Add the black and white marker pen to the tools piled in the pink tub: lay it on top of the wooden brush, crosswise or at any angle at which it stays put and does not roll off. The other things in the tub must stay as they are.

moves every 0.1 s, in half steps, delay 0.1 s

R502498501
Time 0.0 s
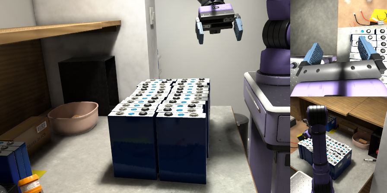C517 R550523444497561421400503506094e614418521

R499500504500502500500
R493502510501506498500
R479508525504514495500
R463514543504524493500
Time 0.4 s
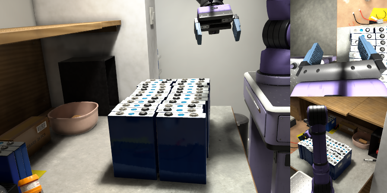C517 R547525447494562422401505512094e613418521

R449520561505536491500
R436526576506544487500
R430528583507546485500
R426528586507550485500
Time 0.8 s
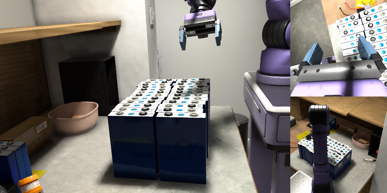C517 R534530462477567429410512541094e610418523

R427528590506550487500
R430528589504550487497
R431528591504552487500
R431526591506552489494
